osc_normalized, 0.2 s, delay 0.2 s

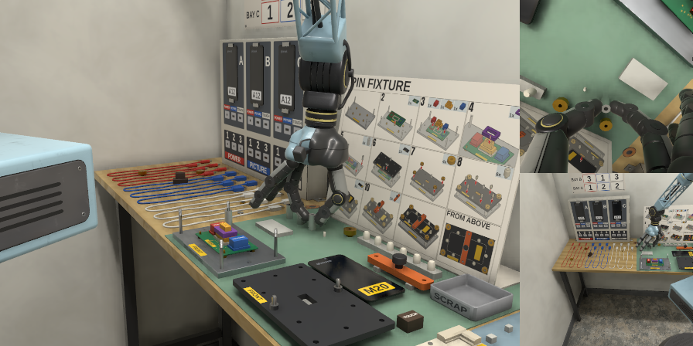R 743 -69 35, 0 7 -100, -1 100 7, 9, tips 0 -18 175, 30 114 165, 0 14 177, -30 115 165. Base. Camera -135 -482 350, 83 50 -23, 52 -85 0

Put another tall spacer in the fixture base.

[-0.073, -0.012, 0.183, -0.001, 0.000, -0.189, 1.00, 0.000, 0.000, 0.000, 0.000, -0.028, 0.021, 0.000, 0.000, 0.000, 0.000, -0.030, 0.022, 0.000, 0.000, 0.000]
